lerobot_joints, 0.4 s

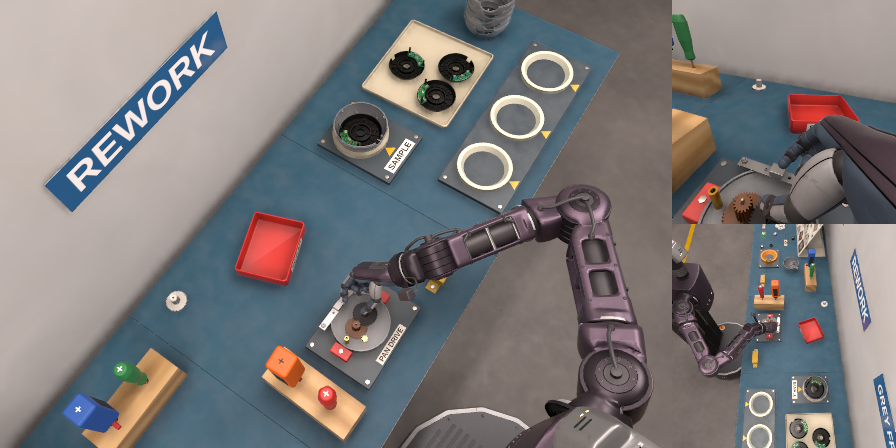R joints 72 58 -84 120 55 -39 80, 483 -70 84, -6 60 -80, 100 9 0, 18, tips 13 18 104, 13 61 105, 5 36 62, -8 33 55, -18 32 49. Torso joints 590. Base. Camera 254 181 1177, 31 -30 -91, -76 -65 -4
{"j1.pos": 71.6, "j2.pos": 58.2, "j3.pos": -84.4, "j4.pos": 119.9, "j5.pos": 54.7, "j6.pos": -39.2, "j7.pos": 80.3, "grip.pos": 22, "thumb_x.pos": 12.6, "thumb_y.pos": 18.2, "thumb_z.pos": 104.4, "index_x.pos": 12.8, "index_y.pos": 60.6, "index_z.pos": 105.3, "middle_x.pos": 5.4, "middle_y.pos": 36.5, "middle_z.pos": 62.0, "ring_x.pos": -8.4, "ring_y.pos": 33.2, "ring_z.pos": 54.9, "little_x.pos": -18.0, "little_y.pos": 32.1, "little_z.pos": 49.2, "t1.pos": 589.7, "forward.pos": 0.0, "left.pos": 0.0, "turn_left.pos": 0.0}

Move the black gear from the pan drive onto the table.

{"j1.pos": 67.6, "j2.pos": 61.1, "j3.pos": -84.8, "j4.pos": 122.1, "j5.pos": 51.8, "j6.pos": -35.7, "j7.pos": 79.9, "grip.pos": 22, "thumb_x.pos": 12.7, "thumb_y.pos": 17.9, "thumb_z.pos": 104.4, "index_x.pos": 12.7, "index_y.pos": 60.6, "index_z.pos": 105.3, "middle_x.pos": 5.4, "middle_y.pos": 36.5, "middle_z.pos": 61.7, "ring_x.pos": -8.5, "ring_y.pos": 33.3, "ring_z.pos": 55.1, "little_x.pos": -17.9, "little_y.pos": 32.6, "little_z.pos": 49.7, "t1.pos": 589.7, "forward.pos": 0.0, "left.pos": 0.0, "turn_left.pos": 0.0}
